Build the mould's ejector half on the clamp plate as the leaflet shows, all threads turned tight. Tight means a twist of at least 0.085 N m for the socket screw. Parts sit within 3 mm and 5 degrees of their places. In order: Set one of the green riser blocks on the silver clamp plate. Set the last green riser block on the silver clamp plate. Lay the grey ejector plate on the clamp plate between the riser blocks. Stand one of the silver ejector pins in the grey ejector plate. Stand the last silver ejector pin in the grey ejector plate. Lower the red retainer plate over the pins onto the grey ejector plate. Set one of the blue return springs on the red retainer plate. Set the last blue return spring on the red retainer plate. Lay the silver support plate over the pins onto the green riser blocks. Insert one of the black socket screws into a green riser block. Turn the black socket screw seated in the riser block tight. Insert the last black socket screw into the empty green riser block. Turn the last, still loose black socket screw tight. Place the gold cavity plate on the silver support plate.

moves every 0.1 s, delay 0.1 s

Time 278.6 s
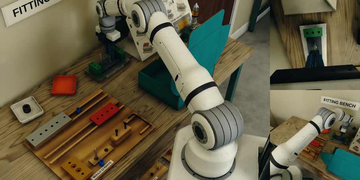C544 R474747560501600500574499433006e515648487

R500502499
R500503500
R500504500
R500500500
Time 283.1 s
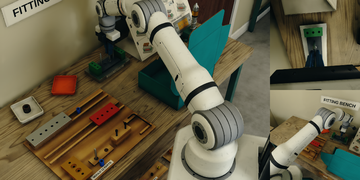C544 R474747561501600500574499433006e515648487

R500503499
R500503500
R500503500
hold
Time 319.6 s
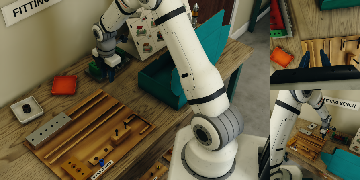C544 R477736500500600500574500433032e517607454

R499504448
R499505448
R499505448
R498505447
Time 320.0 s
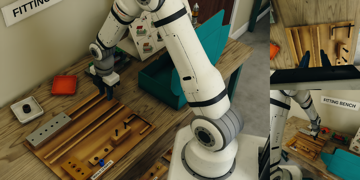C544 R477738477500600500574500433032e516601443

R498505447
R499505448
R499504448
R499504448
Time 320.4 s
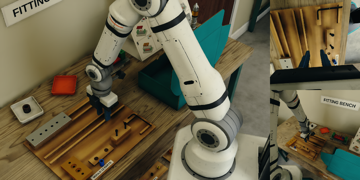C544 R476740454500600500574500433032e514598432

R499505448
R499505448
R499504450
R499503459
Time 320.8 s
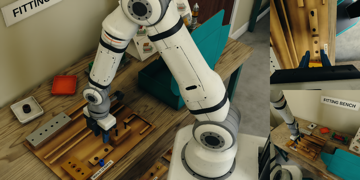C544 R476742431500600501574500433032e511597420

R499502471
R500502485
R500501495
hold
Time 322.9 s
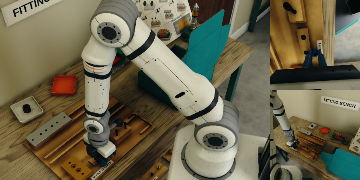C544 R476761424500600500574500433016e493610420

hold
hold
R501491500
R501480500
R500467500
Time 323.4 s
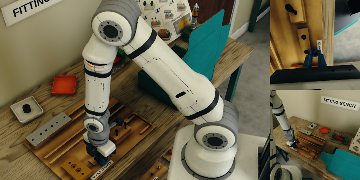C544 R476757424500600500574500433015e497607419

R500458500
R500451505
R500451514
R499464530
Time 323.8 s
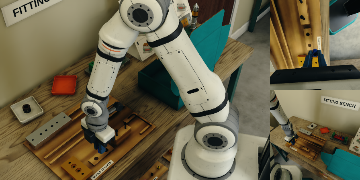C544 R476739426500600500574500433015e510597417

R497481545
R495492554
R495497556
R496499556
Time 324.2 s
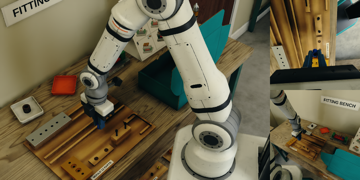C544 R474731448500600499574499433015e519594426

R496499556
R496499556
R496499556
R496499556
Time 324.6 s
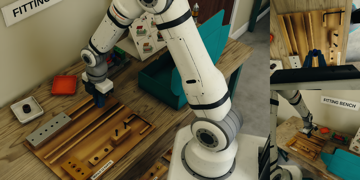C544 R472731472500600499574499433015e518598438

R496499556
R496499555
R496498555
R496498555
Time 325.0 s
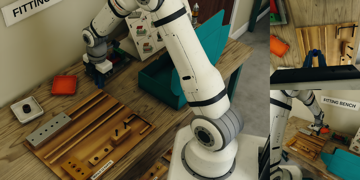C544 R470730497500600499574499433015e516605450

R496498555
R496499555
R496499555
R496498555
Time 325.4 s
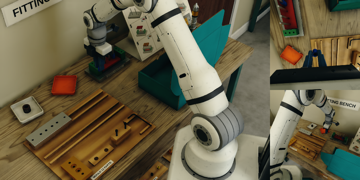C544 R468730521500600499574499433015e514615463

R496498555
R496500554
R496503551
R497510538
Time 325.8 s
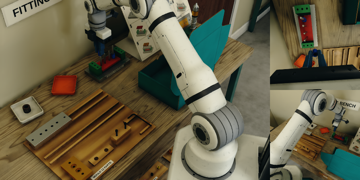C544 R466730544500600499574499433015e513630476

R498516524
R499511510
R500503503
R500499500
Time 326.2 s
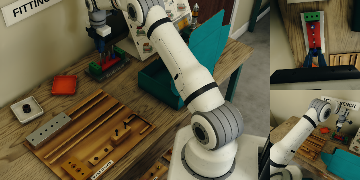C544 R465735551500600500574500433015e512637480

hold
hold
hold
R500500499
R500503499
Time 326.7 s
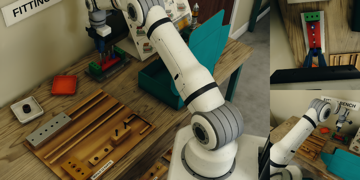C544 R465735551500600500574500433015e512637480

R499504500
R499505500500500499500
R500504500
R500505500
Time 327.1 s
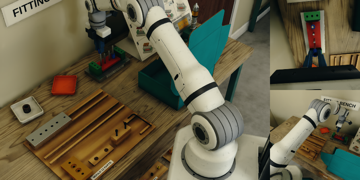C544 R465737551501600500574499433015e511639480

R501504500
R500504500
R500503500
hold
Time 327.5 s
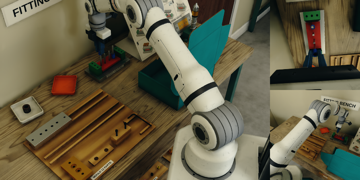C544 R465738551501600500574499433015e511640481

hold
hold
R500508500
R500517500
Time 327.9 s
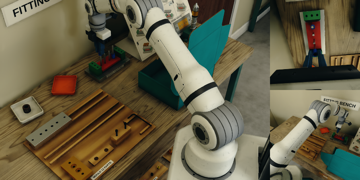C544 R465740551501600500574499433015e511640481

R500523500
R500523500
R500522500
R500520500
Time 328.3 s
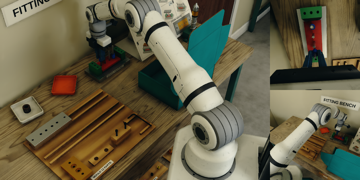C544 R465750551501600500574499433015e509646483

R500514500
R500509499
hold
R500501500
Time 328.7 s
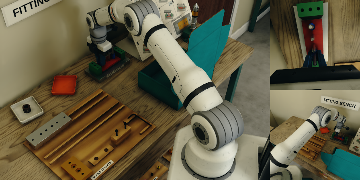C544 R465754551501600500574499433015e509648484

hold
hold
R500500500500500500511
hold
hold
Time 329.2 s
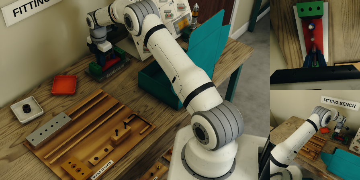C544 R465755551501600500574499433022e509649484

hold
R500497500
R500489500
R500478499500500500540
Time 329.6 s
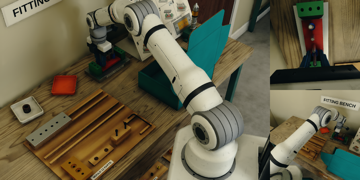C544 R465754551501600500574499433026e509647483

R501464499500500500540
R499455496500500500540
R492461481500500500540
R483474464500500500533
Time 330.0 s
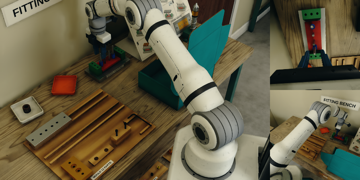C544 R464738549501600500574500433043e510636478

R478487454
R477496451
R477501450
R477503450
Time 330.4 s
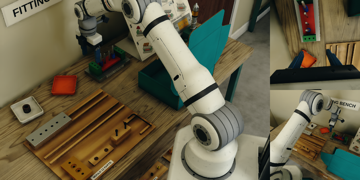C544 R455733529501600500574500433072e506625467

R477504450
R477505451499499501500
R477506451
R477508450
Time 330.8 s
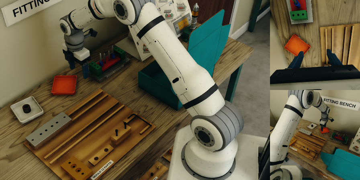C544 R445735507500600500575500434072e501621456

R477508450
R477508451
R477507451
R477507451
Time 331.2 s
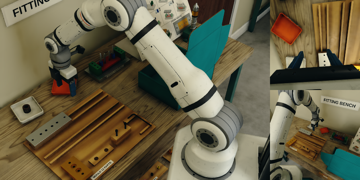C544 R435739486500600500575500434072e494619446

R477508451
R478508452
R482506461
R487504472
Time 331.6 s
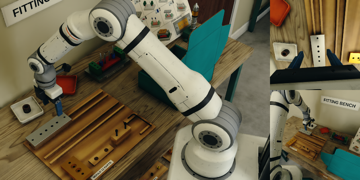C544 R426742465500600500575500434072e488620436

R493502485
hold
hold
hold
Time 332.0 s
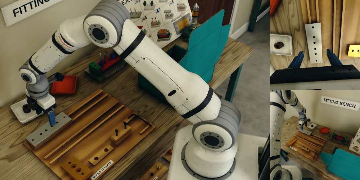C544 R423743459500600500575500434072e487621434

hold
R500512500
R501524501
R501531501
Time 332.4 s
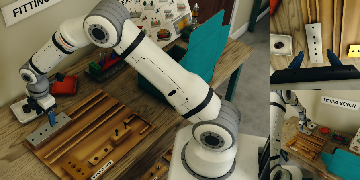C544 R423746459500600500575500434072e485624435

R500531501
R500525500
R500517500
R501508500
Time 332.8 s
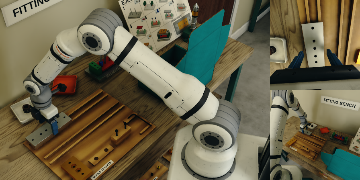C544 R423758459500600500575500434072e481630436

hold
R500500500
R500500499500500500460
R500500499500500500460
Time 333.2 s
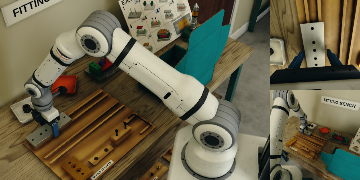C544 R423760459500600500575500434072e481631437

R500499500500500500460
R500499500500500500460
R500499500500500500490
R500499500500500500490
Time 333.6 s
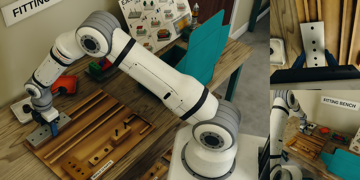C544 R423760459500600500575500434058e481631436

R500499500500500500490
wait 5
R500490500
R501480500
R500463500
R502448501
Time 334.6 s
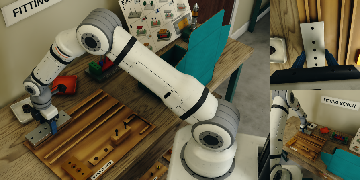C544 R423753459501600500575499434058e484626435

R504444508
R509451518
R515467531
R521481541
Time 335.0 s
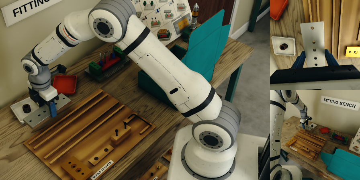C544 R427735467500600500575500434058e492616437

R524490546
R524493547
R523494546
R523495546
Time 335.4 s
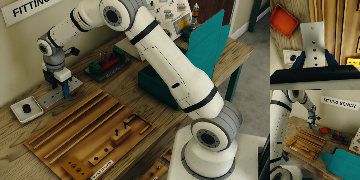C544 R437733487500600500575500434058e498616446

R524495546
R524494547
R524494546
R524494546
